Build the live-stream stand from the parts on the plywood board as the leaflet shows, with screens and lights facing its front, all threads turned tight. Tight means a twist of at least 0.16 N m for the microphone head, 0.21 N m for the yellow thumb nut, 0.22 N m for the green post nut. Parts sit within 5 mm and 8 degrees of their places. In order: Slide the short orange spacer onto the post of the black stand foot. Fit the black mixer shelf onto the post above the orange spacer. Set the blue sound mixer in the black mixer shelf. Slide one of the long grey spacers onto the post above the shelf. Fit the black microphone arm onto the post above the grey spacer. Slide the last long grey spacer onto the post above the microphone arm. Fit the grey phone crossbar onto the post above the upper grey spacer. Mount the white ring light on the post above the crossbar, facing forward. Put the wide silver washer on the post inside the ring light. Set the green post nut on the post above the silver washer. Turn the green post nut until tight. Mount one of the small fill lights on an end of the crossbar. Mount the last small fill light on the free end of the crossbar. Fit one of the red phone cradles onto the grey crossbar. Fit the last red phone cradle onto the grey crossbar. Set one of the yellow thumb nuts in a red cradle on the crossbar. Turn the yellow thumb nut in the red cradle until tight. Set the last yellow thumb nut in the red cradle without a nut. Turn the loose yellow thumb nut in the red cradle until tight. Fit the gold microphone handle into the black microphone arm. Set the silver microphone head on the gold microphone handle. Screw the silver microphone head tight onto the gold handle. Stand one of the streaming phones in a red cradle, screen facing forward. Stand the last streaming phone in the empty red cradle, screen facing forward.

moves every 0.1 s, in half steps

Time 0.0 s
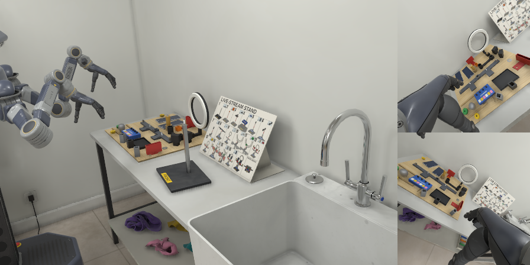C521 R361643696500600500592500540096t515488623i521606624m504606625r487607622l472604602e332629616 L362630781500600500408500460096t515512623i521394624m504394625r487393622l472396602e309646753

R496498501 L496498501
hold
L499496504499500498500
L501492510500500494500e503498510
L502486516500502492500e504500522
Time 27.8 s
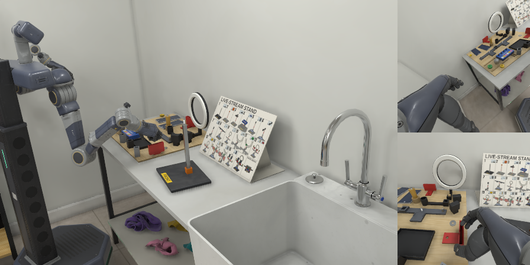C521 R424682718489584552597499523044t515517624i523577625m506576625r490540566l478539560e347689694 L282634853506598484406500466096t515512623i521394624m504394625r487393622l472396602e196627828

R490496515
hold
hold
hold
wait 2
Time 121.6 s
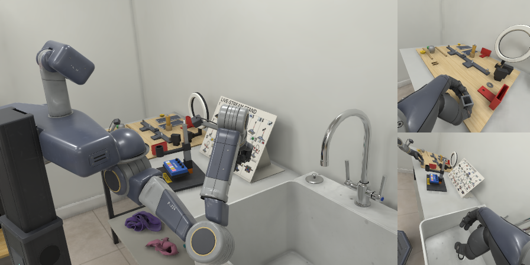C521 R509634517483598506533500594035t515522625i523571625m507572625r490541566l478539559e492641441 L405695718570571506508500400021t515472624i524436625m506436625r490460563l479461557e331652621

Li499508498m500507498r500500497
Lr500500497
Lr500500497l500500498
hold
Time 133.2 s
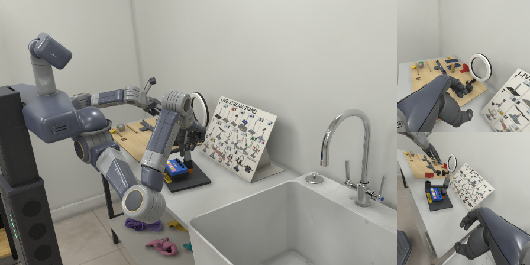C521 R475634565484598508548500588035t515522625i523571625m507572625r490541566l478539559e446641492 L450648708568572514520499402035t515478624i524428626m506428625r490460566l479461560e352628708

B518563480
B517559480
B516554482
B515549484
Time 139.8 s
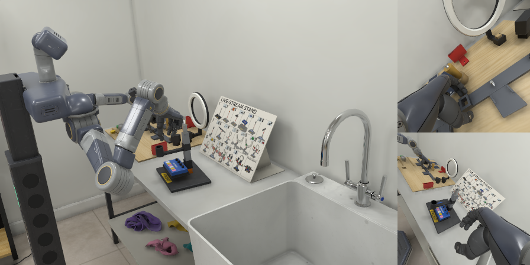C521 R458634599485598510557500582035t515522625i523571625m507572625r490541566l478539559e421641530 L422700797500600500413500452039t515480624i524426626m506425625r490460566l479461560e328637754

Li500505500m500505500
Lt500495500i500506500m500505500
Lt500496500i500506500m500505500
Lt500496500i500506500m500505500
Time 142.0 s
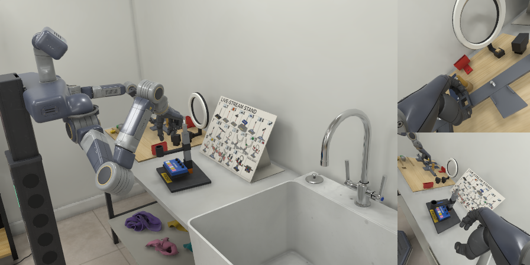C521 R458634599485598510557500582035t515522625i523571625m507572625r490541566l478539559e421641530 L424684793500600500412500452025t515473624i524434625m506433625r490459557l478459552e326629756

L514462459
L516466454r500498499
L518472445500502500500e511480503
L522476436e513480503
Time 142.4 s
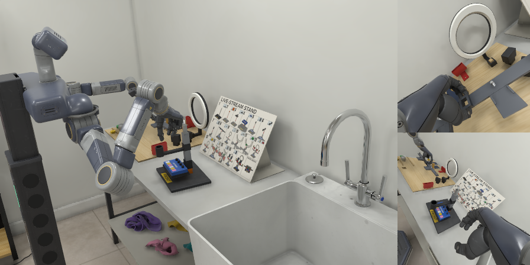C521 R458634599485598510557500582035t515522625i523571625m507572625r490541566l478539559e421641530 L427677783500600500412500453025t515473624i524434625m506434625r490457556l478458551e327624757

L527480424500502500500e521484502
L532484412498504501500e528482503
L534484406e532482502
L535484403500504500500e544484500
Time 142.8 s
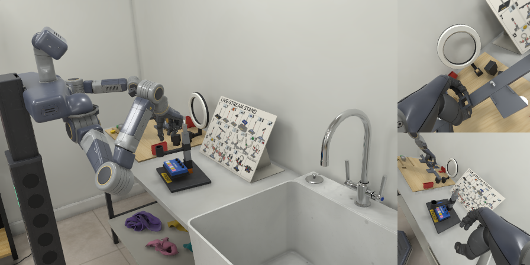C521 R458634599485598510557500582035t515522625i523571625m507572625r490541566l478539559e421641530 L435674765500600500411500455025t515474624i524434625m506434625r490457556l478458551e332621757

L535484403e549484499
L535486403500502500500e553488496
L533486408500502500500e554492493
L529494417500504500500e554496491
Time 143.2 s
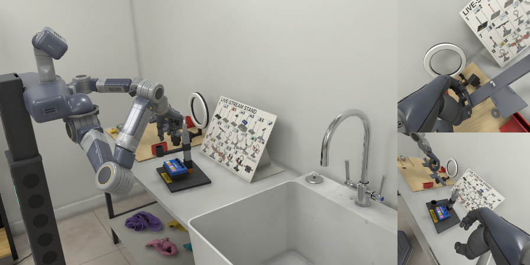C521 R458634599485598510557500582035t515522625i523571625m507572625r490541566l478539559e421641530 L443671744500600500410500457025t515474624i524434625m506434625r490457556l478458551e343618756

L525502431e547500491
L518510443e542502493
L513520457
L510526468
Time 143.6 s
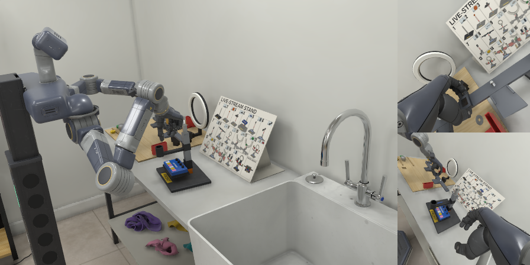C521 R458634599485598510557500582035t515522625i523571625m507572625r490541566l478539559e421641530 L448674731500600500409500458025t515474624i524434625m506434625r490457556l478458551e352618755

L505528480
L501528489
L499518496
hold
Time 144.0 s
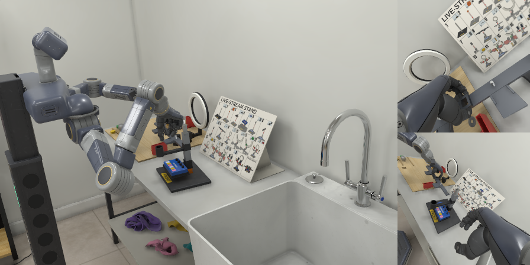C521 R458634599485598510557500582035t515522625i523571625m507572625r490541566l478539559e421641530 L449680728500600500409500458025t515474624i524434625m506434625r490457556l478458551e354622754

hold
hold
R498496501 L496494501
R498488501e501490502 L496486501e498486501
R496478499e501478502 L498476501e500474500
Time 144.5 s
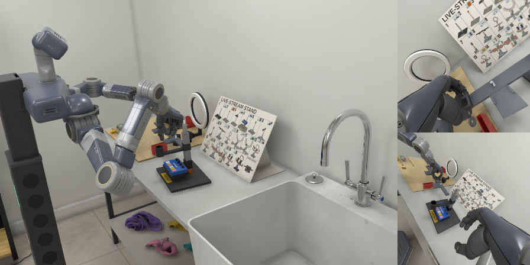C521 R458633599485598510557500582035t515522625i523571625m507572625r490541566l478539559e421640530 L449678728500600500409500458025t515474624i524434625m506434625r490457556l478458551e354621754

R496470499e500470500 L498468499e500468500
R498460499e504460501 L498460499e500464500
R498450501e506452500 L498448501e500456500
R496452501e504454501 L498450501e500456500
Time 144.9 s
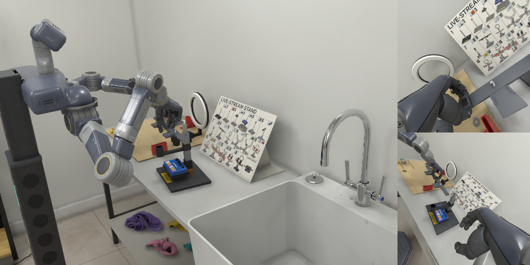C521 R458624599485598510557500582035t515522625i523571625m507572625r490541566l478539559e422631530 L449670728500600500409500458025t515474624i524434625m506434625r490457556l478458551e354613754

R496454501e502456501 L498454499e500458500
R498454499e502456501 L498454499e500456500
R498456499e502456501 L498454501e500456500
R496460501e501460502 L498458501e500460500
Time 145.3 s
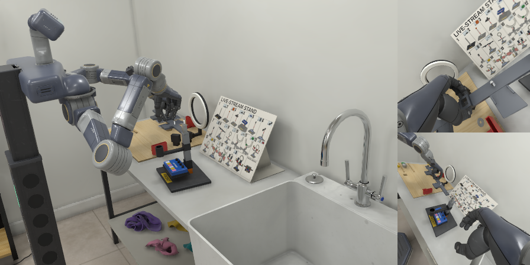C521 R458614599485598510557500582035t515522625i523571625m507572625r490541566l478539559e422622530 L449660728500600500409500458025t515474624i524434625m506434625r490457556l478458551e354603754

R496456501e502458501 L498456501e500458500
R498458499e502458501 L496456499e500458500
R498458499e502460501 L496456499e500460500
R496458501e502458501 L498456501e500460500
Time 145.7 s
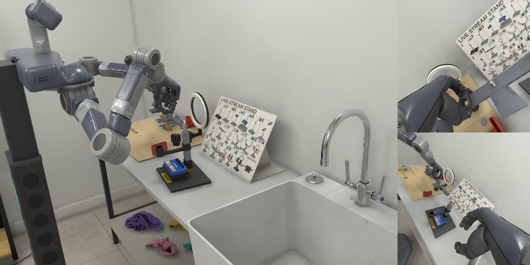C521 R458605599485598510557500582035t515522625i523571625m507572625r490541566l478539559e422613530 L449651728500600500409500458025t515474624i524434625m506434625r490457556l478458551e354594754

R496458501e502458501 L498456501e500458500
R498458499e502460501 L498458499e500460500
R498460499e501460502 L498460499e500460500
R496460501e500460500 L498458501e500458500
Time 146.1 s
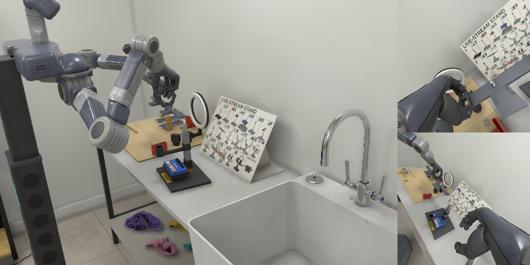C521 R458596599485598510557500582035t515522625i523571625m507572625r490541566l478539559e422603530 L449642728500600500409500458025t515474624i524434625m506434625r490457556l478458551e354585754

R496460501e500460500 L498458501e500460500
R496458499e502458501 L496456501e500460500
R498458499e502460501 L496458499e500460500
R498464501e501464502 L498462499e500462500
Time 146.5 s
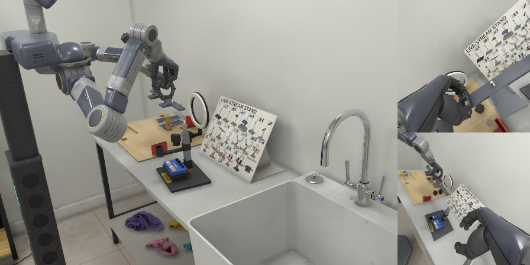C521 R458587599485598510557500582035t515522625i523571625m507572625r490541566l478539559e422594530 L449633728500600500409500458025t515474624i524434625m506434625r490457556l478458551e354576754

R496472501e496470501 L498470499e502466499
R496482499e498480501 L498482501e499478498
hold
hold
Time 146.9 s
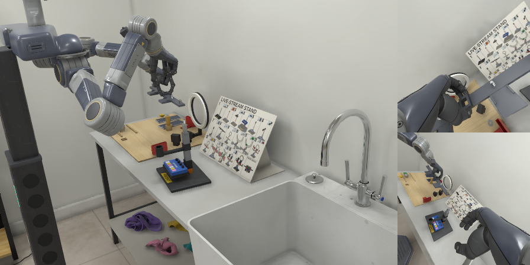C521 R458584599485598510557500582035t515522625i523571625m507572625r490541566l478539559e421590530 L449629728500600500409500458025t515474624i524434625m506434625r490457556l478458551e354571754

hold
hold
hold
hold
B503504500
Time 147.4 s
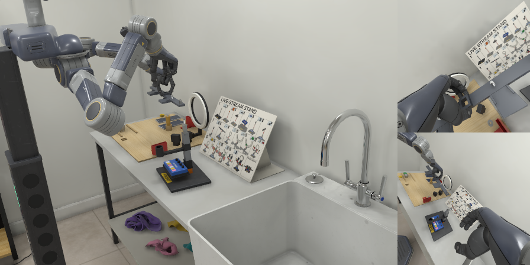C521 R458584599485598510557500582035t515522625i523571625m507572625r490541566l478539559e421590530 L449629728500600500409500458025t515474624i524434625m506434625r490457556l478458551e354571754

B505508501
B504508501
hold
hold
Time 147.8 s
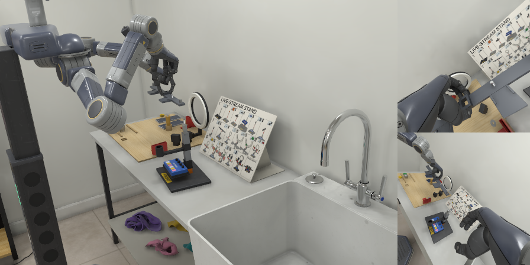C521 R458583603485598510557501582035t515522625i523571625m507572625r490541566l478539559e421590533 L449629732500600500409500458025t515474624i524434625m506434625r490457556l478458551e354571757

hold
L497492490
hold
hold
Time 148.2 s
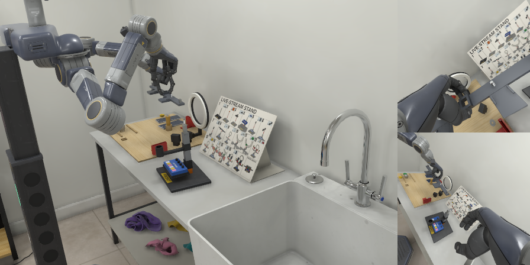C521 R458584601485598510557500582035t515522625i523571625m507572625r490541566l478539559e421590533 L448628731500600500409501458025t515474624i524434625m506434625r490457556l478458551e354571757

hold
hold
hold
L496496495
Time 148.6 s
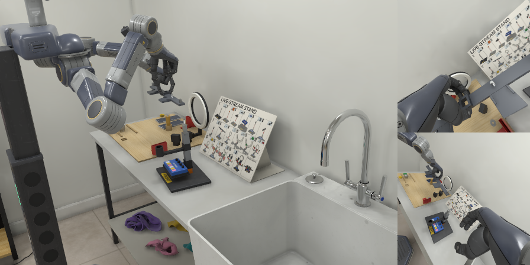C521 R458583602485598510557500582035t515522625i523571625m507572625r490541566l478539559e421590533 L448629731500600500409500458025t515474624i524434625m506434625r490457556l478458551e354571757

L503498482
L511502466
L522502444500502500500
L527500424e561500475
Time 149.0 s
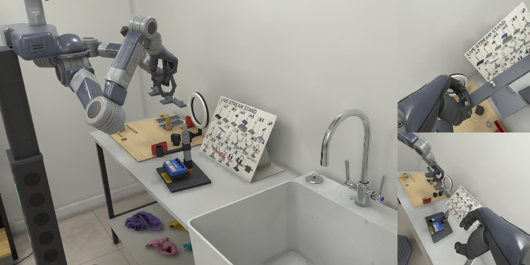C521 R458583602485598510557500582035t515522625i523571625m507572625r490541566l478539559e421590533 L451629724500600500409500459025t515474624i524434625m506434625r490457556l478458551e359572755

L531500410500502500500e573498465
L534500404500504500500e576502458
L533500402500504500500e574506453
L533500402499504498500e572506447
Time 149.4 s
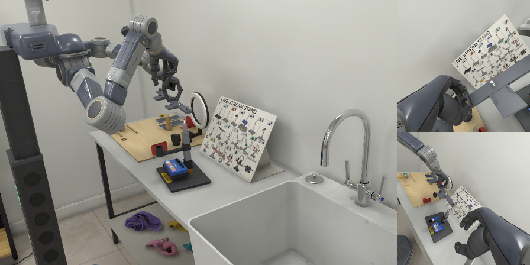C521 R458583602485598510557500582035t515522625i523571625m507572625r490541566l478539559e421590533 L459630703500600500408500461025t515474624i524434625m506434625r490457556l478458551e375572746

L534500404499504498500e571502441
L534500404500504500500e567502436
L534500404500504500500e565500428
L534502404499504498500e558502426
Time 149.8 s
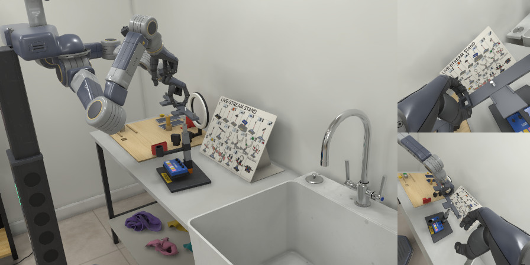C521 R458583602485598510557500582035t515522625i523571625m507572625r490541566l478539559e421590533 L468631682500600500407500463025t515474624i524434625m506434625r490457556l478458551e390573732

L529504411e550508426
L526504422499502498500t503479494e541508431
L518506443e529504446
L509508464
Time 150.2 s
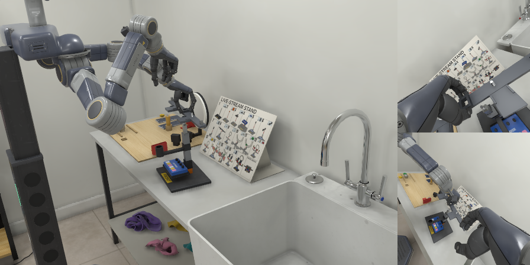C521 R458584602485598510557500582035t515522625i523571625m507572625r490541566l478539559e421590533 L474633664501600500406501465025t516473624i524434625m506434625r490457556l478458551e399574717

L502504485
L499500496
hold
L496496501500502500500
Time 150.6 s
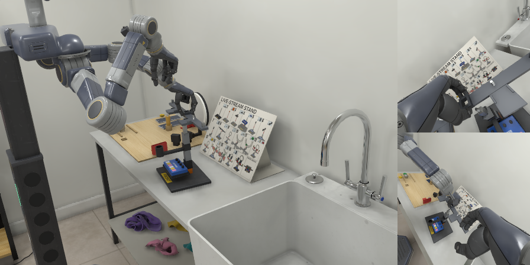C521 R458583602485598510557500582035t515522625i523571625m507572625r490541566l478539559e422590533 L475634662501600500406501465025t516473624i524434625m506434625r490457556l478458551e400574715

hold
hold
hold
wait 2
L495498504
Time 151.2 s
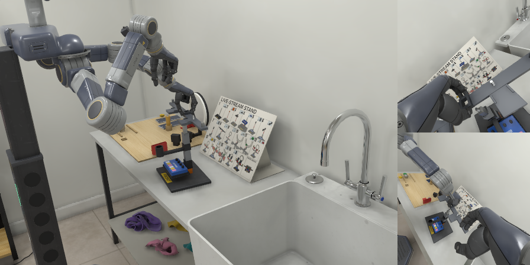C521 R458584602485598510557500582035t515522625i523571625m507572625r490541566l478539559e421590533 L475633662501600500406501466025t516473624i524434625m506434625r490457556l478458551e400574715

hold
hold
hold
L492496494
L489498489
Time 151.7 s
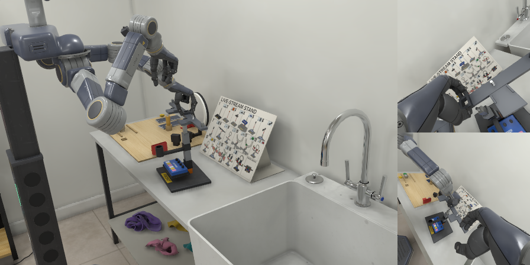C521 R458584602485598510557500582035t515522625i523571625m507572625r490541566l478539559e421590533 L474634662501600500406501466025t516473624i524434625m506434625r490457556l478458551e400574716

L486500485
L486502485
L488502487
L489504491
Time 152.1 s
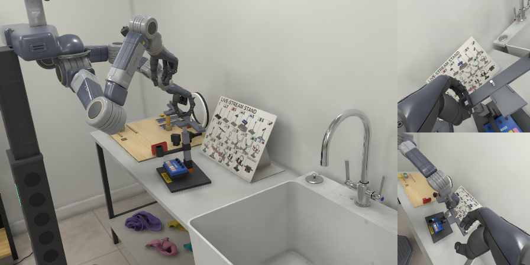C521 R458583602485598510557500582035t515522625i523571625m507572625r490541566l478539559e421590533 L472634659501600500406501466025t516473624i524434625m506434625r490457556l478458551e401575714

L493504496
L496504499
L496506501
L496510501
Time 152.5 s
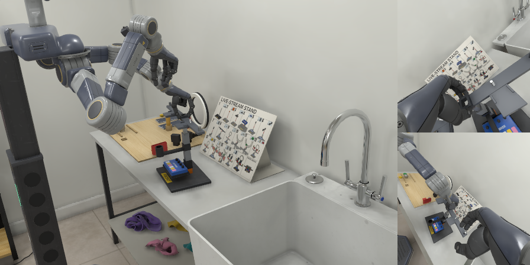C521 R458583602485598510557500582035t515522625i523571625m507572625r490541566l478539559e421590533 L472636658501600500406501466025t516473624i524434625m506434625r490457556l478458551e401576714

L496510501
L496508501t501480494m500508497
L498508501
L498508501
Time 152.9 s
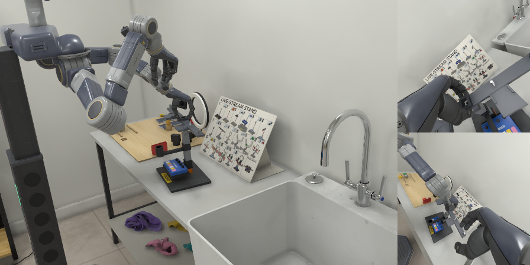C521 R458583602485598510557500582035t515522625i523571625m507572625r490541566l478539559e421590533 L472639658501600500406501466025t516473624i524434625m507434625r490457556l478458551e401578714

L496508501
L496508501
L496508501
L496508501e503496495
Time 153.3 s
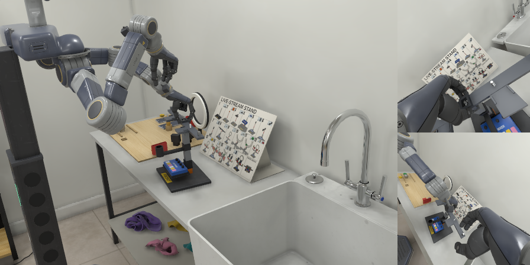C521 R458583602485598510557500582035t515522625i523571625m507572625r490541566l478539559e421590533 L472641658501600500406501466025t515473624i524434625m507433625r490457556l478458551e400579713

L496508501e503496495
L498508501
L496510501
L496510501
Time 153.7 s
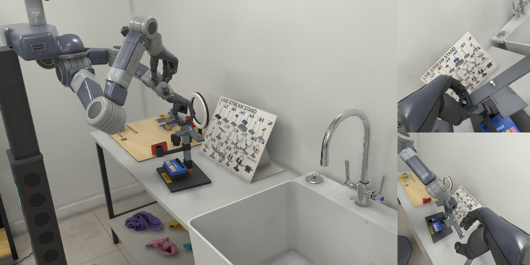C521 R458584602485598510557500582035t515522625i523571625m507572625r490541566l478539559e421590533 L472644658501600500406501466025t515473624i524434625m507433625r490457556l478458551e401579713

L496512501
L496518501
L496524501
L496526501
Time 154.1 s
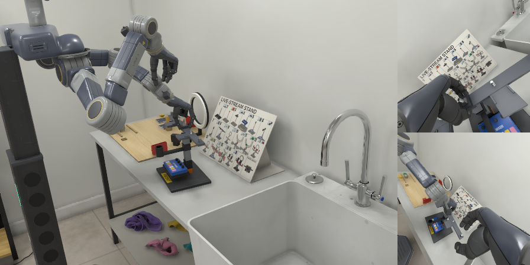C521 R458584602485598510557500582035t515522625i523571625m507572625r490541566l478539559e421590533 L472648658501600500406501466025t516473624i524434625m507433625r490457556l478458551e400582712

L496516501
L496506501
hold
L496498501
hold
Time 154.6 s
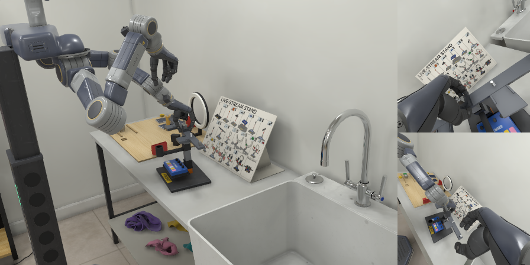C521 R458583602485598510557500582035t515522625i523571625m507572625r490541566l478539559e421590533 L472651658501600500406501466025t516474624i524434625m507433625r490457556l478458551e400584712

hold
L496500501t501490498i499505499m499504499
Lt501500500i500501500m500501500
Lt500502500i500498500m500498500
Lt500503500i500497500m500497500
Lt500503500i500496500m500496500
Lt500505500i500494500m500495500r500501502l500501501
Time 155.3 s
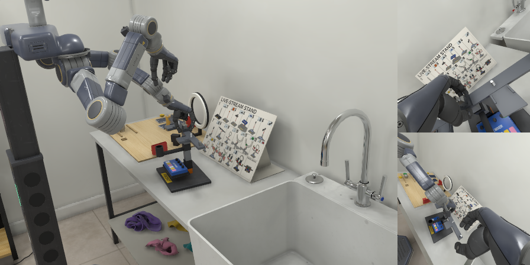C521 R458584602485598510557500582035t515522625i523571625m507572625r490541566l478539559e421590533 L472651658501600500406501466031t516477624i524430626m507430625r490457556l478458551e400584712

Lr500503503l500500503
Lt499502500r500502506l501502504
Lr500501504l501502506
Lr500500503
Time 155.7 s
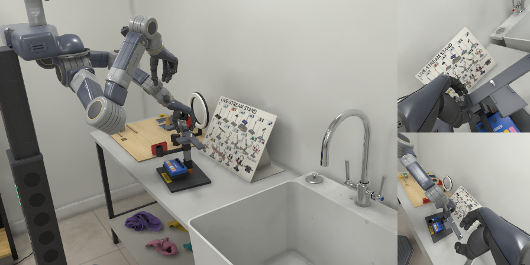C521 R458583602485598510557500582035t515522625i523571625m507572625r490541566l478539559e421590533 L472651658501600500406501466039t515480624i524426626m507426625r490460561l479460555e400584712

L498492501i500501500r500499504l500501504
L498482501l500500502
L496474499r500500502
L496468499r500500502
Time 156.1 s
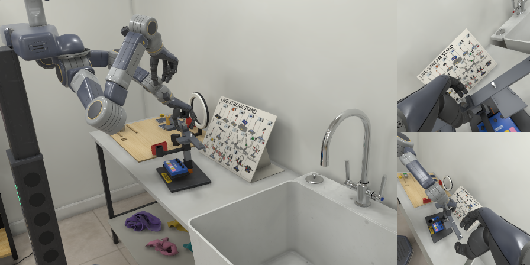C521 R458583602485598510557500582035t515522625i523571625m507572625r490541566l478539559e421590533 L472648658501600500406501466039t515480624i524427626m507426625r490459565l479461559e400582712

L496462501r500501501e504478501
L496454501e505468503
L496454501e503474503
L496462501
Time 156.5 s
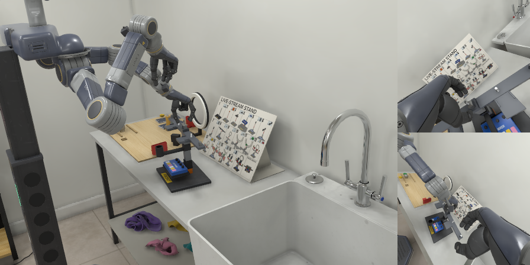C521 R458583602485598510557500582035t515522625i523571625m507572625r490541566l478539559e421590533 L472639658501600500406501466038t515480624i524427626m507426625r490460566l479461559e401577714

L496476501
hold
L498498501
hold
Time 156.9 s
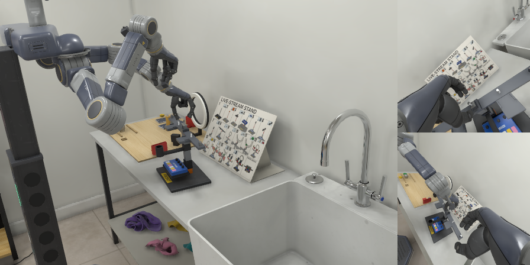C521 R458583602485598510557500582035t515522625i523571625m507572625r490541566l478539559e421590533 L472636658501600500406501466038t515480624i524427626m507426625r490460566l479461559e401576714

hold
hold
hold
Le498520499
Le495544495
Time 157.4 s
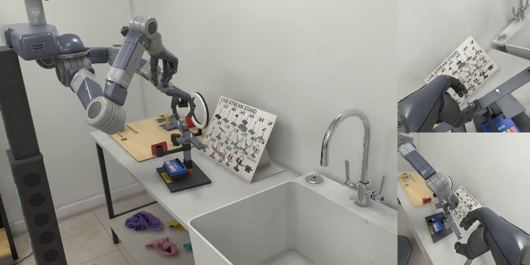C521 R458583602485598510557500582035t515522625i523571625m507572625r490541566l478539559e421590533 L472636658501600500406501466038t515480624i524427626m507426625r490460566l479461559e401577714

Le492552494
Le492550492
Le493538491
hold
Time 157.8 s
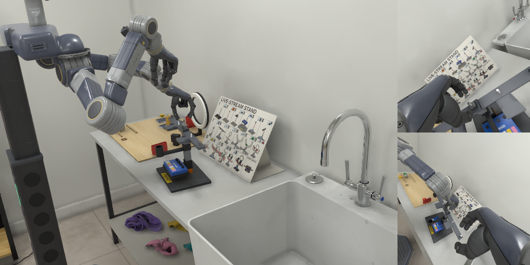C521 R458583602485598510557500582035t515522625i523571625m507572625r490541566l478539559e421590533 L472636658501600500406501466038t515480624i524427626m507426625r490460566l479461559e399588713

hold
L492500517t500497500i500503500m500503500
L485500535498498501500t500494499i499503499
L477500558496494499500t500497500i500503500
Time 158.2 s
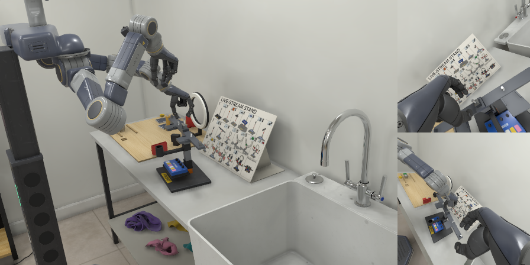C521 R458584602485598510557500582035t515522625i523571625m507572625r490541566l478539559e421590533 L470636663501600499406500465032t515476624i524429625m507429625r490460566l479461559e397589716

L469500577495492497500t501494499i500504499m499503499e460510565
L465502591493490496500t500501500i500499500m499500500e447514573
L462502596491490496500i500499500e435520574
L463502597488488495500e428520570
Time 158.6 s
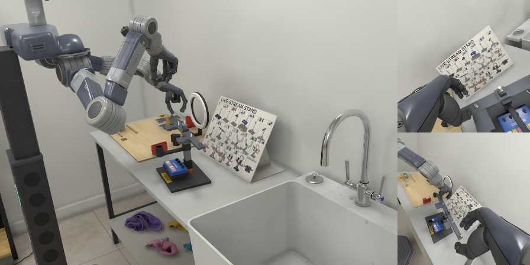C521 R458583602485598510557500582035t515522625i523571625m507572625r490541566l478539559e421590533 L464637680504600494409501459031t515475624i524430625m506430625r490460566l479461559e385593732

L463502597488486495500e422520563
L461502598488486495500e417522554
L461502598490486494500e417522546
L461502598490486492500e414518540
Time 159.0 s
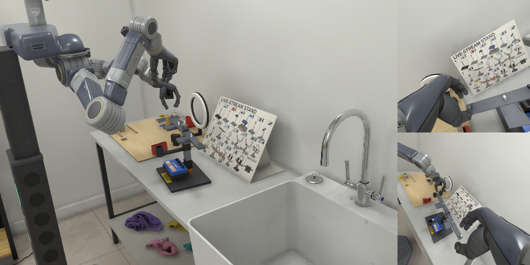C521 R458584602485598510557500582035t515522625i523571625m507572625r490541566l478539559e421590533 L455638704510598485415501448032t515477624i524429625m506429625r490460566l479461559e366597744

L461502598488486493500e412516533
L463502599490486494500e416514525
L463502597492488494500e420512518
L465502591493490496500e428510511
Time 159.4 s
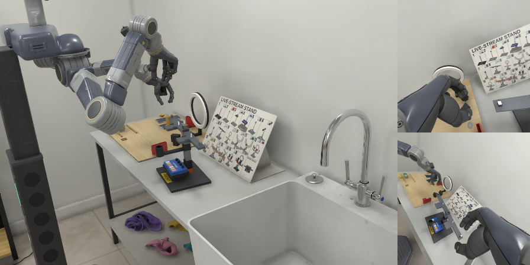C521 R458583602485598510557500582035t515522625i523571625m507572625r490541566l478539559e421590533 L447638725517596479420501440032t515477624i524429625m506429625r490460566l479461559e347601750

L470502579495492495500e442506508
L477502558497494497500e458502505
L482500540498496499500
L491498519
